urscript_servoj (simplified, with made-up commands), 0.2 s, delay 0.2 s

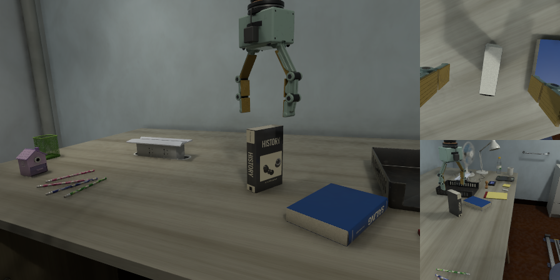R joints 1 54 69 0 56 29, 1002 -11 218, 0 0 -100, -50 -87 0, 145. Torso joints 161. Camera 292 -181 292, 88 42 -21, 42 -91 -4
servoj([0.0128, 0.9503, 1.2101, 0.0037, 0.9775, 0.5046])
rq_move(45)
set_torso([0.161])

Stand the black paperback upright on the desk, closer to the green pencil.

servoj([0.0130, 0.9872, 1.2293, 0.0043, 0.9204, 0.5037])
